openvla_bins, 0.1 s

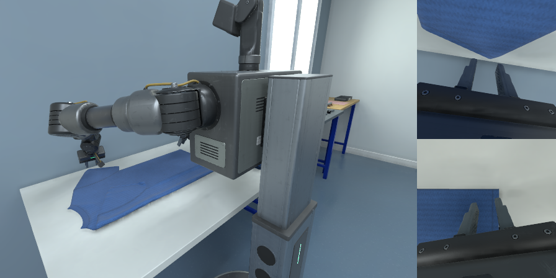R -174 26 1355, -43 68 59, 53 -34 78, 31. L -596 126 1089, -39 55 74, -79 21 -57, 35. Base. Camera 531, -1 -95 -33

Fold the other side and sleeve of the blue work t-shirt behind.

125 129 133 128 137 137 72 123 131 134 129 127 129 81 128 128 128
